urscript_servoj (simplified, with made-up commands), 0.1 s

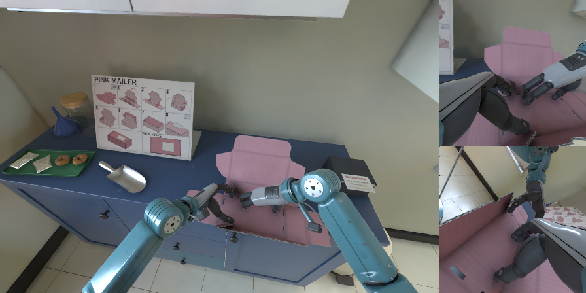R joints 29 16 -30 100 51 -79 -58, 455 -61 817, 22 2 -98, 0 100 2, 80, tips 15 -1 124, 21 94 125, 4 94 125. L joints 3 12 -23 115 24 -50 46, 434 30 833, 6 -74 -67, -100 -9 1, 72, tips 15 -4 125, 21 -90 125, 4 -91 125. Torso joints 302. Base. Head 10 44. Camera 149 15 1361, 71 13 -69, 18 -98 0
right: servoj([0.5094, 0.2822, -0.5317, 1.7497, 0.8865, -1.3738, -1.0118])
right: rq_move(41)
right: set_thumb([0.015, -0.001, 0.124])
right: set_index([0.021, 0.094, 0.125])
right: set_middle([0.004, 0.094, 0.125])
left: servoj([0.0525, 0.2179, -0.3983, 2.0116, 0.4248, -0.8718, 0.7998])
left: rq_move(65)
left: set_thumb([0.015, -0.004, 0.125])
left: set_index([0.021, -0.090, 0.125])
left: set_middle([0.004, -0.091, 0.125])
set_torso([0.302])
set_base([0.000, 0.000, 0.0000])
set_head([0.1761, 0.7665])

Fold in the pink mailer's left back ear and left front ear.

right: servoj([0.4871, 0.2808, -0.5270, 1.7118, 0.9009, -1.3406, -1.0423])
right: rq_move(83)
right: set_thumb([0.026, 0.016, 0.125])
right: set_index([0.021, 0.086, 0.126])
left: servoj([0.0911, 0.3433, -0.3791, 2.0031, 0.6136, -0.8553, 0.7375])
left: rq_move(59)
left: set_thumb([0.015, -0.003, 0.124])
left: set_index([0.021, -0.091, 0.125])
set_torso([0.301])
